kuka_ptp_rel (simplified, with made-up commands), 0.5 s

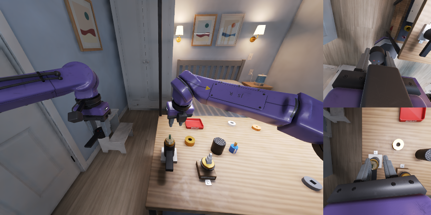R joints 131 23 76 90 81 97 22, 530 -34 203, 36 7 -93, 21 -98 1, 34. L joints 165 42 36 101 -6 -111 70, 443 259 211, 0 0 -100, 0 -100 0, 41. Torso joints 560. Base. Camera 140 5 502, 87 5 -50, 6 -100 0

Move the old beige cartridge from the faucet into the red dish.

R: PTP_REL {A1 -0.59, A2 -1.64, A3 -0.53, A4 3.88, A5 -2.94, A6 -1.32, A7 11.57}
L: PTP_REL {A1 0.12, A2 0.09, A3 -0.03, A4 0.12, A5 -0.01, A6 -0.01, A7 0.04}
L: GRIP(30.9)
